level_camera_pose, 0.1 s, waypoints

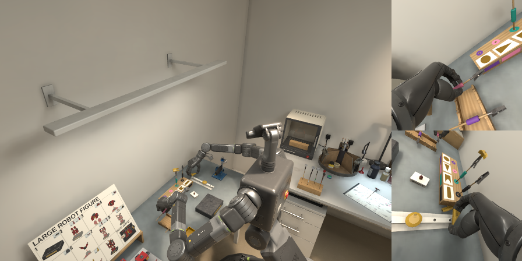R -9 1142 1403, -3 100 -1, -88 -3 -47, 42, tips 15 17 124, 24 74 125, 6 75 125, -10 41 59, -21 40 53. L -180 1126 1038, -9 99 9, 83 12 -55, 8, tips 15 -35 125, 24 -58 126, 6 -59 125, -10 -41 59, -21 -40 53. Base. Camera 1961, 0 48 87, 100 0 0
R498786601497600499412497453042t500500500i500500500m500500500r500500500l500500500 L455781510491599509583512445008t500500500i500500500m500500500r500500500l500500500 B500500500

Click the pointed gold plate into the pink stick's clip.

R508768586472596492408471474027t501506499i500498500m500497500r500499501l500499501 L455769522513589545588511453000t500493498i500504499m500502499l501501501 B500501500
